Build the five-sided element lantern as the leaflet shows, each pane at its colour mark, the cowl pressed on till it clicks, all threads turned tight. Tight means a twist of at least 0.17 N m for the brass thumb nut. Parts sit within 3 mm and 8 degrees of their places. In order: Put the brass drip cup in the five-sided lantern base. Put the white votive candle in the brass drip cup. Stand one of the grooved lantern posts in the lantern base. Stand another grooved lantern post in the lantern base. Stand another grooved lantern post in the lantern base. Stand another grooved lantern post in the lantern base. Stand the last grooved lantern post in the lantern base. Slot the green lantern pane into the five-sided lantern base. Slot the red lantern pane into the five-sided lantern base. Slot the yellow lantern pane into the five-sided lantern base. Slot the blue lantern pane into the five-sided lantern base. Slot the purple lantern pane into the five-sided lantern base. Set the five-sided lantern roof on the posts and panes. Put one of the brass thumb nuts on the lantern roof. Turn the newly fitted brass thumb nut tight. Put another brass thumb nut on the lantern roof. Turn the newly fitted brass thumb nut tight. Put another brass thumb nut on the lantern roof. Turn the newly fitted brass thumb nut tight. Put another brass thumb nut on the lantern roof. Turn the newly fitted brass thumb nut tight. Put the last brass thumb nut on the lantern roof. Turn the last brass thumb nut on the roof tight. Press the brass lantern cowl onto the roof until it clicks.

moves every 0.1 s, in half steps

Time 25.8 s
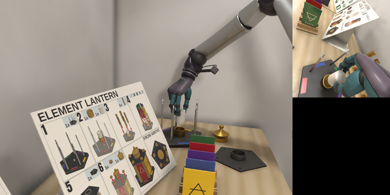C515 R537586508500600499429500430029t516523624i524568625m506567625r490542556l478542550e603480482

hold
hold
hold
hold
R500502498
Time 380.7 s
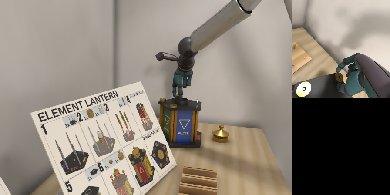C515 R536572526501600500501500600011t503528624i529563626m507544570r490542562l479540556e592467451

Rt496508500i503492500
Rt504509499i497490498
Rt508510499i494489497
Rt509506500i495492498
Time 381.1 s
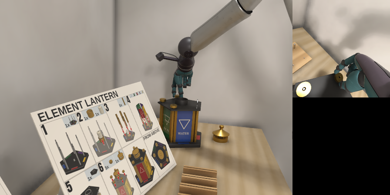C515 R536572526501600500501500600001t502534624i529556626m507544570r490542562l479540556e592467451

Ri495493498
Rt509505499i494494497
R502500498t510506499i494494497
Rt510506498i493493497
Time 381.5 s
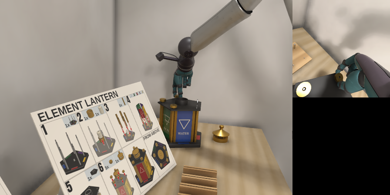C515 R536572526501600500501500600006t506531625i525560626m507544570r490542562l479540556e592467451

Rt511507498i494492497
Rt510508497i494491497
Rt509509497i495490497
Rt508510497i497490497
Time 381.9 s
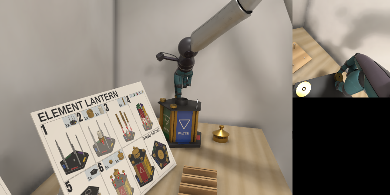C515 R536572526501600500501500600010t514528625i516563627m507544570r490542562l479540556e592467451

Rt503500500i498500500
Rt502497500i499503500
Rt501496499i499504499
Rt498497499i503503499
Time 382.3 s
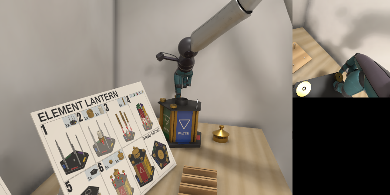C515 R536572526501600500501500600015t517525624i515566626m507544570r490542562l479540556e592467451

Rt490500500i509500500
Rt485504500i514496500
Rt486507500i513493500
Rt493508500i506492500
